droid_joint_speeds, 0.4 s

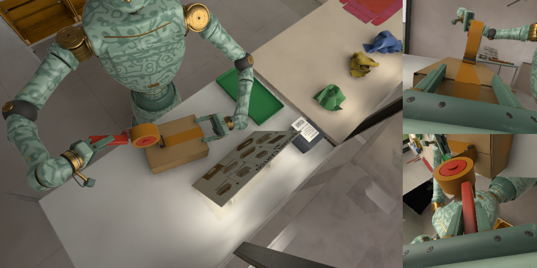R joints 93 50 -69 77 -85 129 -22, 488 -223 1037, -46 73 -51, -1 -58 -82, 22. L joints 47 45 -57 81 -36 78 -135, 493 127 874, 0 -98 19, -100 0 0, 90. Torso joints 237. Base. Camera 850 -48 1765, -35 18 -92, 36 93 5

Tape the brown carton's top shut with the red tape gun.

[0.10, 0.17, -0.23, -0.28, -0.19, 0.45, -0.69, 1.00, 0.00, 0.00, 0.00, 0.00, 0.00, 0.00, 0.00, 0.18, 0.000, 0.000, 0.000, 0.000]
